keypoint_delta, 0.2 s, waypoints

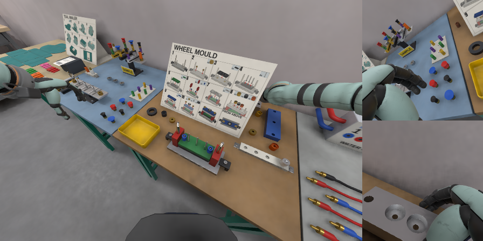R 344 437 514, -44 86 25, 50 1 87, 68, tips 12 -1 104, 20 80 105, 5 79 105. L -325 252 268, 0 100 0, -1 0 -100, 65, tips 12 0 104, 20 -77 105, 5 -78 105. Base. Head 1 39. Camera 1304, 0 77 64, 100 0 0

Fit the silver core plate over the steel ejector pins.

R500501500499499501499499501t500500500i500500500m500501500 L500500500500500504499500495t500500500i500500500m500500500 B500500500 E501500
